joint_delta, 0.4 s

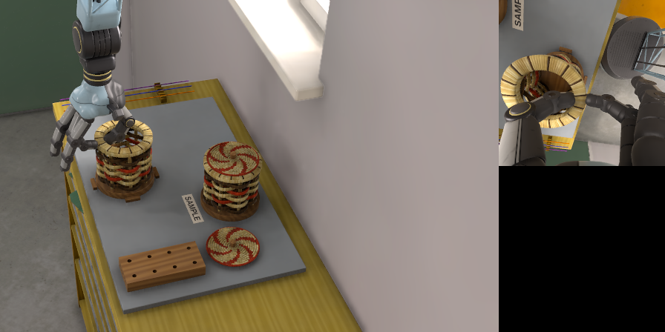R joints -5 60 15 120 -78 15 -95, 521 146 141, -5 -5 -100, -99 -10 5, 15, tips 0 -23 157, 30 95 176, 0 15 159, -30 95 176. Torso joints 857. Base. Camera 119 -1235 1315, 38 66 -65, 89 -45 7

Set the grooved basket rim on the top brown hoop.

R493511492493492494509486t500508496i500500500m500487494r500500500 B500500500
